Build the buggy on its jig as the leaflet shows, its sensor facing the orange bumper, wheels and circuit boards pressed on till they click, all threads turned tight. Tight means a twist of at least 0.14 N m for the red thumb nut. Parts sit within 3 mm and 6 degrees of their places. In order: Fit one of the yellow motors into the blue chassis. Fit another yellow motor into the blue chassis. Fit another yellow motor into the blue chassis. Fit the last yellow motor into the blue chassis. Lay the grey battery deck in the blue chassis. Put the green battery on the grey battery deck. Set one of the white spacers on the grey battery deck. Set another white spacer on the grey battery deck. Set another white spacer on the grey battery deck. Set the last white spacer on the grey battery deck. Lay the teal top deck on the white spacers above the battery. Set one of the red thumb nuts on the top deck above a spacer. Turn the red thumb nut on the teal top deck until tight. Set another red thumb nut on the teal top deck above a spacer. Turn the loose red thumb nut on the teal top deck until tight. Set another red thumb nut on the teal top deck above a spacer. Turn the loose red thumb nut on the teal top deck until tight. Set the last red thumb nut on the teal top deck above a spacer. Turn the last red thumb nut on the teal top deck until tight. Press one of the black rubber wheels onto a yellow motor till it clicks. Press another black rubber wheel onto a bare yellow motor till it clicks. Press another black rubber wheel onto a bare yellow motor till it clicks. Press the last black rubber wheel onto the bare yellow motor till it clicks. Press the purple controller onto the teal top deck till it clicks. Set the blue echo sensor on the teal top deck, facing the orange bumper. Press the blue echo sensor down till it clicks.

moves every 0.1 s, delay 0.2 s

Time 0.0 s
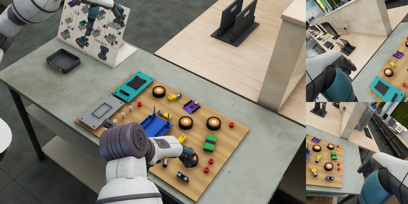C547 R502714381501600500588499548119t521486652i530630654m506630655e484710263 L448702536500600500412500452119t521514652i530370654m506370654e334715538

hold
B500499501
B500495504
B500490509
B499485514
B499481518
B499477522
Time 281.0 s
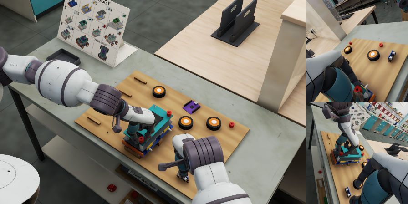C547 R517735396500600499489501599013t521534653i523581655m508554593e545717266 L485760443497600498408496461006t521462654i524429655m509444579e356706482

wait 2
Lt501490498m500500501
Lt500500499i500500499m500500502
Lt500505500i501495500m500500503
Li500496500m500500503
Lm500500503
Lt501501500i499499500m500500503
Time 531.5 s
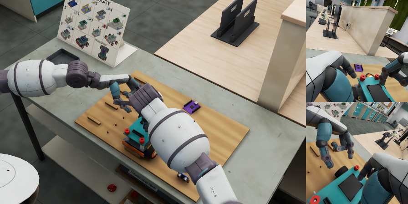C547 R493751459501600500526500597047t521512653i521605654m509554592e544714336 L475756485556566450430505429046t523486653i521394654m508446593e313736480

R522482447499490501500 L443474488522519513500e472480488
R522482445499490501500 L442475488522519514500e475482488
R522483445498490501500 L443477487522519514500e477485488
R523482446498490501500 L444476488522519514500e476484487
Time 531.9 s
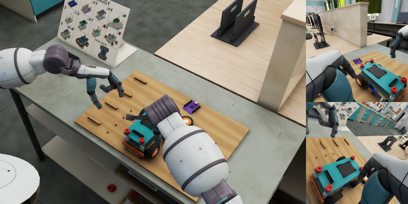C547 R502744438500600499513501599047t521512653i521605654m509554593e549714314 L450747481532588464413512451049t521489653i521394654m508446593e300728475

R522482446498490501500 L445479488521518514500
R522482448498490500500 L453481490518516512500
R521484450498490500500 L464487492514513509500
R518487459498492501500 L478498496508508507500
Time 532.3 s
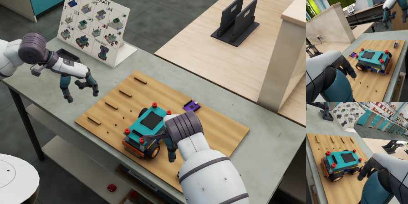C547 R512736413500600498496502600047t521512653i521605654m509554593e549717285 L424737476508599492402506480049t521489653i521394654m508446593e287722468

R513491469499494501500e495503471 L489505498504504504500
R508500482e497502482 L497507500
R504506491499498500500e499502490
Re500502497
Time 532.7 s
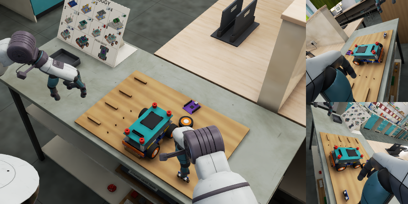C547 R517732400500600498488502599047t521512653i521605654m509554593e548719274 L417736475502600500401502488049t521489653i521394654m508446593e284721466

R501502499 L500500501
hold
hold
hold
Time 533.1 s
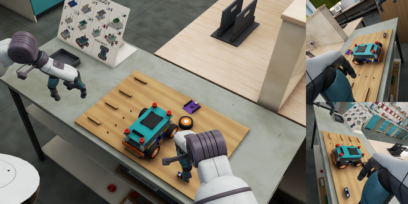C547 R518734398500600497486503599047t521512653i521605654m509554593e547719271 L417737476501600500401501488049t521489653i521394654m508446593e284721466

hold
L500500499
L499499498
hold
L500499500
hold
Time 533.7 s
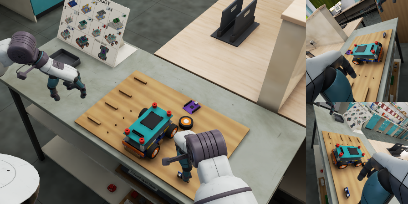C547 R518734398500600497486503599047t521512653i521605654m509554593e547719271 L417737475501600500401501488049t521489653i521394654m508446593e284721466

hold
L506501500499500500500
L513502501498500500500t500497500i500502500
L527503503496500500500t500496500i500504500
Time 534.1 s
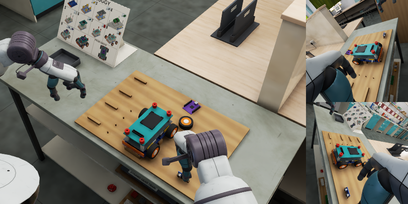C547 R518734398500600497486503599047t521512653i521605654m509554593e547719271 L417736475501600500401501488049t521489653i521394654m508446593e284721466

L539504504494499499500t501488500i501511500m500500497
L551506505492499499500t500497500i500503500m501500500e542496521
L557507506492499499500t500502500i500498500m500500501e548494521
L560507505491499498500e552498520
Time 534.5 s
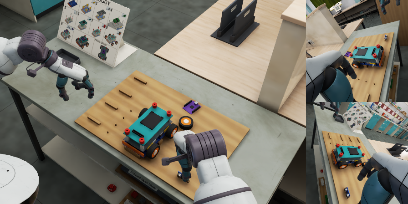C547 R518734398500600497486503599047t521512653i521605654m509554593e547719271 L428737476502600494401501488042t521485653i522399654m508446592e293721471

R500500500 L561507505491499498500e553502518
L561507506491499497500e553502515
L561507506492499497500e552503512
L560508505492499498500e555506510
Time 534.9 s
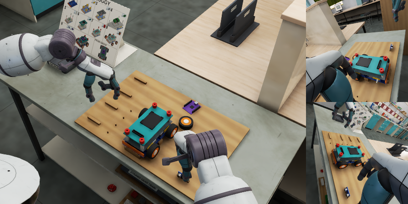C547 R518734398500600497487503599047t521512653i521605654m509554593e547720271 L452740477503598481401500487044t522486653i521398654m508446593e315720480

L561507505491499498500e555506507
L561508506491498498500e554506504
L561507506491498497500e556508502
L560508505491499497500e557510499
